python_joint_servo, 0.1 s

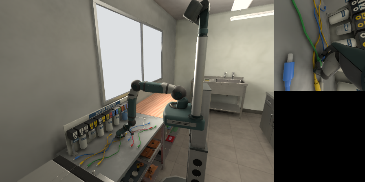R joints -2 76 100 -40 -40, 596 13 0, 24 -37 -90, 84 54 0, 3, tips 19 33 106, 18 60 108, 7 43 72. Torso joints 794. Base. Camera -1 1002 768, 36 -90 -25, -93 -37 -4
arm.servo_j([-0.042, 1.322, 1.753, -0.705, -0.690])
arm.gripper.move(0.003)
arm.move_thumb(0.019, 0.033, 0.106)
arm.move_index(0.018, 0.060, 0.108)
arm.move_middle(0.007, 0.043, 0.072)
torso.move(0.794)
base.move(0.000, 0.000, 0.000)

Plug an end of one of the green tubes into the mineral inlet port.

arm.servo_j([-0.047, 1.346, 1.761, -0.798, -0.822])
arm.gripper.move(0.002)
arm.move_thumb(0.018, 0.034, 0.106)
arm.move_index(0.018, 0.058, 0.108)
arm.move_middle(0.007, 0.043, 0.073)
